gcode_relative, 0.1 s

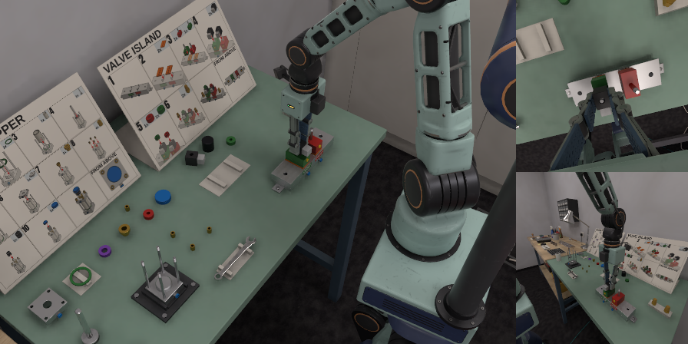R 379 -166 98, 0 0 -100, -15 -99 0, 24. Base. Camera 8 765 1115, 31 -59 -75, -89 -46 0

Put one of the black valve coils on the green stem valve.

G91 G1 X0.1 Y-0.2 Z-1.7 A0.0 B0.0 C0.0 S16.5
